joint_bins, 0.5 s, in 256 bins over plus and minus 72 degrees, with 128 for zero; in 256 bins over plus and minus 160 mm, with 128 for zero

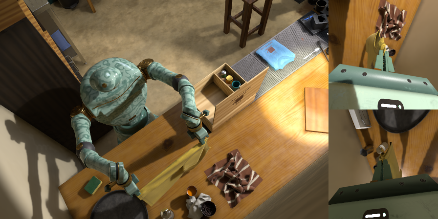R joints 128 16 -79 40 -140 125 69, 691 -208 360, 33 2 -94, -94 -1 -33, 4. L joints 127 14 -78 42 -142 127 73, 687 184 360, 34 0 -94, 94 0 34, 3. Torso joints 220. Base. Camera 1051 -73 1650, -43 15 -89, 58 80 -15

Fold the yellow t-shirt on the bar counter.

128 129 129 130 128 127 129 1 128 128 128 128 128 128 128 1 128 128 128 128
